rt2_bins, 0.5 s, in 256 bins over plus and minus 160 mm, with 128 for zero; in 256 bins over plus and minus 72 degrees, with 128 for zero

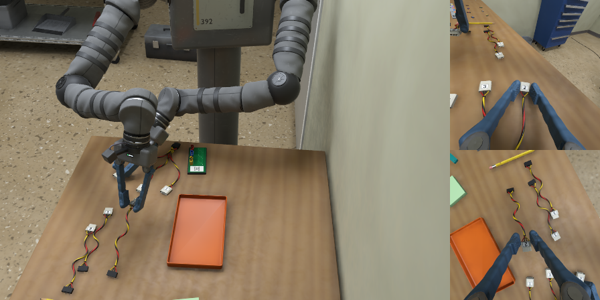R 589 -292 87, 28 -16 -95, -50 -87 0, 21. L 376 -329 22, 55 -65 -53, -76 -65 0, 22. Camera 1490 -184 971, -77 11 -63, 13 99 1

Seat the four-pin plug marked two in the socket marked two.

0 97 81 186 119 113 120 230 128 128 126 128 128 125 228
